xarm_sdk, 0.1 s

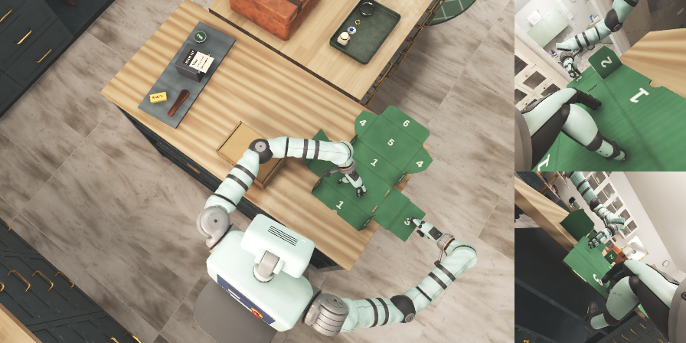R 555 -355 -5, 10 44 -89, 18 87 45, 26, tips 13 13 90, 13 66 92, 5 37 62. L 528 -77 14, -16 -4 -99, 0 100 -4, 80, tips 13 8 103, 17 -85 106, 3 -86 105. Base. Camera 76 -33 1444, 20 20 -96, 60 -80 -4
right.set_servo_cartesian([555.2, -354.9, -5.1, 153.0, 0.3, 168.3])
right.set_gripper_position(272)
right.move_thumb(13.2, 12.9, 90.3)
right.move_index(13.2, 65.9, 91.6)
right.move_middle(5.2, 36.7, 62.2)
left.set_servo_cartesian([528.2, -77.0, 14.4, -177.6, -9.3, 179.9])
left.set_gripper_position(846)
left.move_thumb(12.6, 7.8, 103.5)
left.move_index(17.3, -84.5, 105.7)
left.move_middle(3.4, -85.6, 105.0)
base.move(0.0, 0.0, 0.0)

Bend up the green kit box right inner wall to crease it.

right.set_servo_cartesian([556.8, -355.0, -6.0, 153.2, 0.2, 168.2])
right.set_gripper_position(275)
right.move_thumb(13.6, 12.1, 90.8)
right.move_index(13.2, 66.1, 91.7)
right.move_middle(5.2, 36.7, 61.8)
left.set_servo_cartesian([528.2, -75.9, 3.1, -178.2, -9.9, 179.8])
left.set_gripper_position(685)
left.move_thumb(10.9, 2.3, 104.5)
left.move_index(17.3, -86.3, 105.3)
left.move_middle(2.4, -85.7, 106.2)
base.move(0.1, 0.0, 0.0)
